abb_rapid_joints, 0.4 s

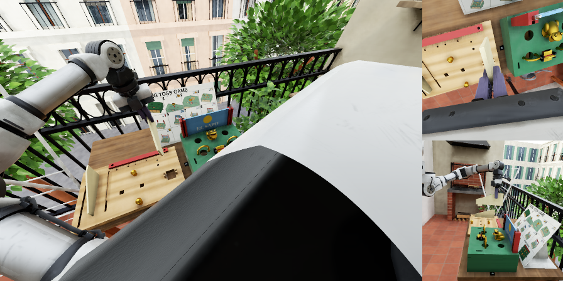R joints -35 108 77 97 63 93 -46, 696 -180 303, -7 -16 -98, -36 -92 18, 5. Torso joints 606. Base. Camera 228 -55 638, 49 -47 -73, -69 -72 0
MoveAbsJ [-34.7,108.0,76.6,97.0,62.9,93.3,-45.8], vmax, fine, tool0;
g_MoveTo 5.1;
Set_torso [606.2];
Set_base [0.0,0.0,0.0];

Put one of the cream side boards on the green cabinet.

MoveAbsJ [-24.2,109.7,76.4,95.3,60.1,89.1,-54.9], vmax, fine, tool0;
g_MoveTo 0.4;
Set_base [0.1,0.0,0.0];
